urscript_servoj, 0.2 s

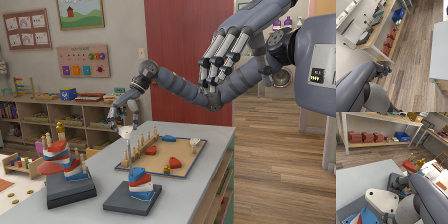R joints 37 35 -8 90 43 -82 19, 632 -334 254, 3 26 -97, 99 -10 0, 44, tips 15 17 124, 24 76 125, 6 76 125, -10 42 56, -22 42 51. L joints 97 47 -67 114 72 -98 61, 519 178 466, 0 0 -100, -100 0 0, 96, tips 15 12 123, 21 -106 124, 4 -106 125, -13 -107 122, -28 -104 102. Torso joints 794. Base. Camera 760 546 541, -30 -92 -26, -95 32 -5
servoj([0.6443, 0.6067, -0.1376, 1.5642, 0.7468, -1.4348, 0.3327]) # right
rq_move(139) # right
set_thumb([0.015, 0.017, 0.124]) # right
set_index([0.024, 0.076, 0.125]) # right
set_middle([0.006, 0.076, 0.125]) # right
set_ring([-0.010, 0.042, 0.056]) # right
set_little([-0.022, 0.042, 0.051]) # right
servoj([1.6952, 0.8206, -1.1667, 1.9819, 1.2545, -1.7126, 1.0682]) # left
rq_move(0) # left
set_thumb([0.015, 0.012, 0.123]) # left
set_index([0.021, -0.106, 0.124]) # left
set_middle([0.004, -0.106, 0.125]) # left
set_ring([-0.013, -0.107, 0.122]) # left
set_little([-0.028, -0.104, 0.102]) # left
set_torso([0.794])
set_base([0.000, 0.000, 0.0000])

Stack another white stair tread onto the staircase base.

servoj([0.6280, 0.6023, -0.1368, 1.5738, 0.7340, -1.4315, 0.3557]) # right
rq_move(178) # right
set_thumb([0.019, 0.061, 0.108]) # right
set_index([0.022, 0.052, 0.119]) # right
set_middle([0.005, 0.054, 0.117]) # right
set_little([-0.021, 0.041, 0.051]) # right
